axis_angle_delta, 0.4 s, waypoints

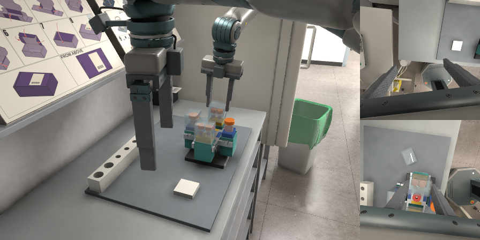R 546 -293 1084, 6 -12 -99, -97 24 -9, 57. L 635 204 1231, 0 0 -100, 0 -100 0, 128. Base. Camera 523 620 1484, 15 -88 -45, -99 -16 -2

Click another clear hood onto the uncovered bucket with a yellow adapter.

right position: 0.5 -0.6 -0.6; rotation: 0.98 0.20 -0.01 2.3; gripper: 4.7
left position: 0.0 0.0 0.0; rotation: -0.89 -0.45 0.02 0.1
base: 0.0 0.0 0.0
